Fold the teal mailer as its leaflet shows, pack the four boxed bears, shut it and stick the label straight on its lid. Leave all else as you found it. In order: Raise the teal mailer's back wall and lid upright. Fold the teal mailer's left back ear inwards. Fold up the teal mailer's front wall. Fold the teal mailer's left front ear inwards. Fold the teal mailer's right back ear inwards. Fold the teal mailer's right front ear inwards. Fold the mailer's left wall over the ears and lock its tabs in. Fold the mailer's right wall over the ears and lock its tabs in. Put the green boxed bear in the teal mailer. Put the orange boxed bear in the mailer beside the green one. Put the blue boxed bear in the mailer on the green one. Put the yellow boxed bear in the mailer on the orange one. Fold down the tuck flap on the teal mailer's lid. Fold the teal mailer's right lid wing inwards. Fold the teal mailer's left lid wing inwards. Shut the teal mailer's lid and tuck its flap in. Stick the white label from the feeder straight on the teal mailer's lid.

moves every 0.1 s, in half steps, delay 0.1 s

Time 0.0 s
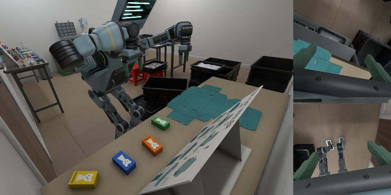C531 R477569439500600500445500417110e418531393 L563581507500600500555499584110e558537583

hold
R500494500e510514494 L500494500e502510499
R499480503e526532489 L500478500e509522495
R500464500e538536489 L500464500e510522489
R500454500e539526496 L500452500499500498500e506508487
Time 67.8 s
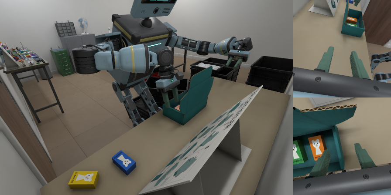C531 R518592385519596482429500429056e431536390 L626578465435547440432500573038e614567557

R407524385501494502500e415516517
R411530380498494501500
R420534387498494501500
R453522432
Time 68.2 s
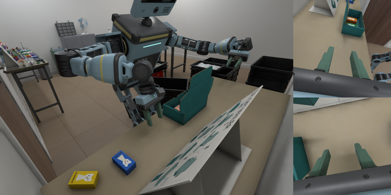C531 R499598360520597483433501426056e415540394 L626578465435547440432500573038e614567557

R486506476
hold
hold
hold
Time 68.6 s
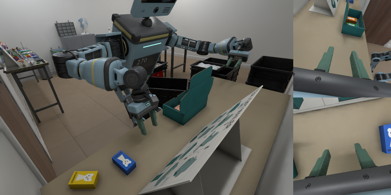C531 R497599357519597483433500426056e415541394 L626579465435547440432500573038e614567557

hold
R501500502 B500498500
B499494500
B498487500
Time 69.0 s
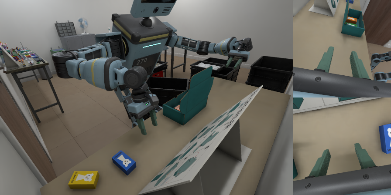C531 R496599357519597483433500426056e414541394 L625579465435547440432500573038e613567557

B497481501
B497476501
B496471500
B496468500
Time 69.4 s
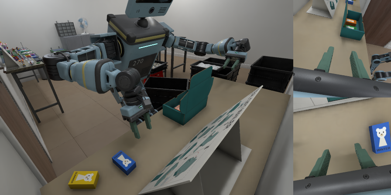C531 R488599351519597483433500426056e406541388 L617579459435547440432500573038e605567551

B496467501
B495467501
B495468500
B496470500
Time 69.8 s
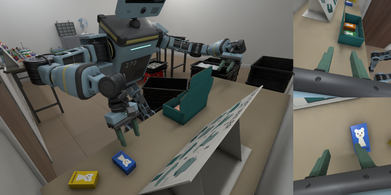C531 R476599342519597483433500426056e394541379 L605579450436547440432500573038e593567542

B497474501
B497479501
B498485500
B499491500
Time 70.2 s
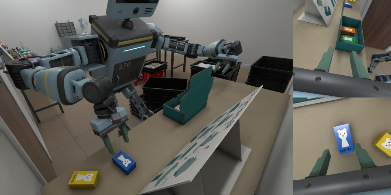C531 R468599336520597483433500425056e386541373 L597578444436547439431500573038e585567537

hold
hold
hold
hold
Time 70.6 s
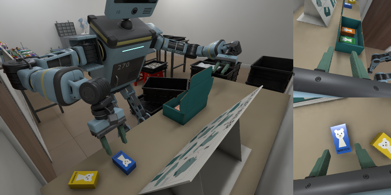C531 R468599336519597483433500425056e386541372 L597579444436547439431500573038e584567536

hold
hold
hold
R510538494
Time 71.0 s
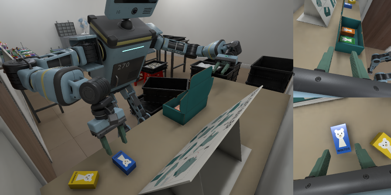C531 R468599335520596483433500426056e386541372 L596578444436547439431500573038e584567536

R521574488
R523580484
R517562485
R508534493
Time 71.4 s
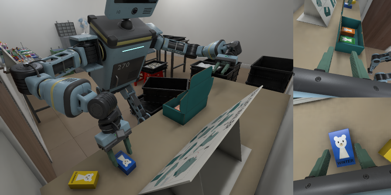C531 R473615332519597483433500426056e392546370 L596579444436547439431500573038e584567536

hold
hold
R500500500500498500496
hold
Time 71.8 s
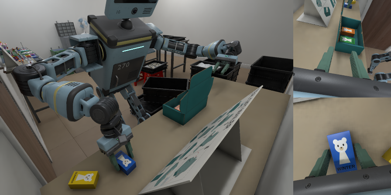C531 R473615332519597483434500425052e393546370 L596578444436547439431500573038e584567536

R500500500500500500496
hold
R500500500500500500496
hold
